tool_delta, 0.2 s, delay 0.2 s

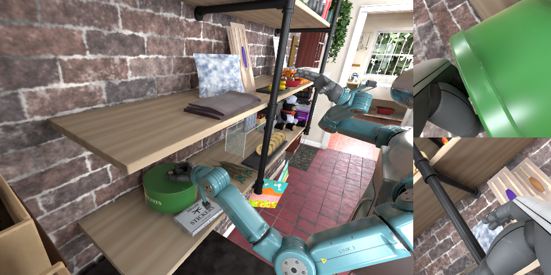R 363 91 731, -88 -8 -47, -40 -42 82, 96, tips 15 -12 123, 21 106 124, 4 106 125. L -124 427 634, -94 30 16, -16 3 -99, 0, tips 14 -36 123, 16 -55 124, 7 -45 63. Camera 524, 1 40 92, 100 -3 0

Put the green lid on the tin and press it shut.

R498502502500500500500 L506499502500504502500t501500500i500501500m500500500
